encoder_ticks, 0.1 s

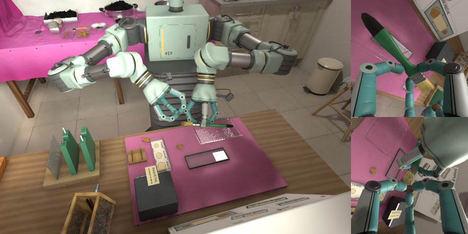R joints 76 43 -65 121 -124 71 -142, 509 -44 199, 39 66 -64, 80 10 59, 14, tips 0 -15 132, 13 7 132, -13 7 132. L joints 90 24 -82 116 -152 109 46, 528 32 156, 49 -13 -86, 86 -11 51, 30, tips 0 25 132, 18 -11 130, -21 -12 132. Torso joints 296. Base. Camera 1051 -126 688, -73 9 -67, 12 99 1
2918,2542,1309,3430,635,2853,431,14,0,-15,132,13,7,132,-13,7,132,3074,2323,1115,3366,324,3291,2575,30,0,25,132,18,-11,130,-21,-12,132,296,0,0,2048

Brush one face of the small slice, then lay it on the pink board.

2919,2539,1308,3431,631,2854,435,0,0,-13,131,10,6,130,-9,5,129,3073,2326,1115,3367,324,3290,2574,15,0,19,129,18,-9,130,-20,-7,130,296,0,0,2048
